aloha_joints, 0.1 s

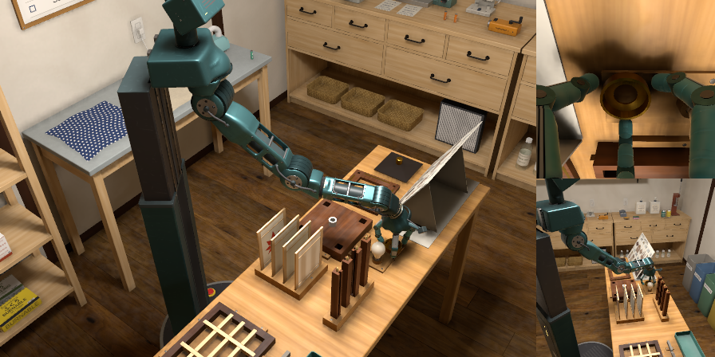R joints 12 39 45 28 -53 134, 633 -71 23, 0 0 -100, -91 -41 0, 68, tips 0 -43 152, 36 21 152, -36 21 153. Torso joints 725. Base. Camera 342 -1400 1407, -6 77 -63, 100 4 -5
[0.202, 0.680, 0.788, 0.486, -0.932, 2.335, 0.46, 0.000, -0.043, 0.152, 0.036, 0.021, 0.152, -0.036, 0.021, 0.153, 0.725, 0.000, 0.000, 0.000]

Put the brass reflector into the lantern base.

[0.202, 0.686, 0.768, 0.491, -0.918, 2.326, 0.46, 0.000, -0.043, 0.153, 0.037, 0.021, 0.153, -0.037, 0.021, 0.153, 0.725, 0.000, 0.000, 0.000]
